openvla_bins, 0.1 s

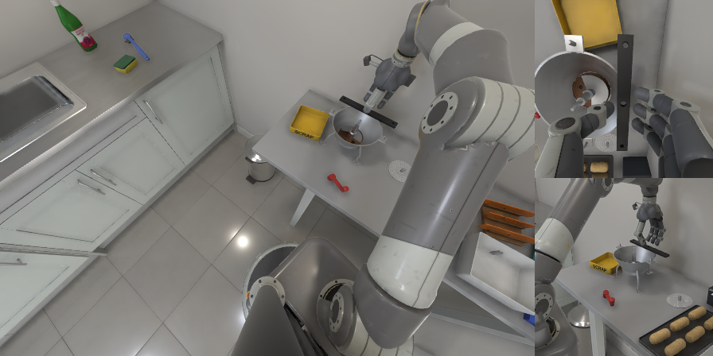R 400 -284 743, -1 39 92, 64 -71 31, 31, tips 0 -28 176, 30 26 178, 0 26 178, -30 26 178. Camera 1576, 0 -43 -90

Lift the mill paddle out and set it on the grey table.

125 129 120 139 126 136 51 128 128 128 128 128 128 128 128 128 128 128 128
